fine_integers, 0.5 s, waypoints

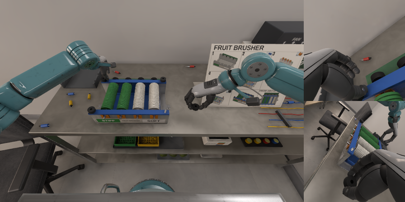R 422 -180 972, 0 0 -100, 22 98 0, 22, tips 16 27 124, 24 64 125, 7 64 125. L 621 233 971, 11 2 -99, -97 -19 -12, 31, tips 20 -26 124, 24 -72 126, 6 -72 125. Base. Head 0 52. Camera 143 0 1358, 62 0 -78, 0 -100 0
42158,-17973,97204,3453,31201,-19,2196,1579,2672,12436,2444,6369,12501,653,6367,12549,62088,23257,97147,-23537,19397,-1127,3147,1998,-2567,12423,2369,-7208,12552,635,-7221,12535,0,0,0,-15,9009

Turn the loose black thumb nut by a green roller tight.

42152,-17959,97210,3456,31200,-26,733,1614,3862,12069,2321,5964,12378,621,5682,12310,60056,24354,96477,-24253,19964,18,3701,1492,-2047,12452,2365,-7202,12554,636,-7259,12538,8,1,-1,-18,9008
